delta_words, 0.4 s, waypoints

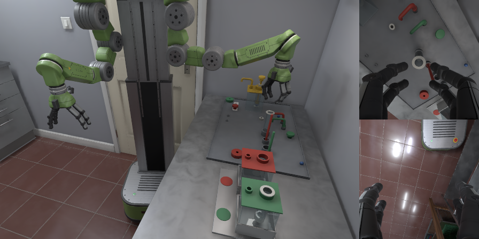R -476 483 770, 0 100 0, 100 0 -4, 126, tips 18 -74 147, 18 74 147, -18 74 147, -18 -74 147. L 437 434 905, 0 100 0, 54 0 -84, 39, tips 19 27 147, 18 -28 146, -18 -28 147, -18 28 146. Base. Camera 1454, -1 52 86, 100 1 0

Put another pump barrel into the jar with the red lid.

R up 1 away 1 tipaway 0 L left 1 down 84 away 2 tipaway 0 close 1t500500500i500500500m500500500r500500500 B500500500
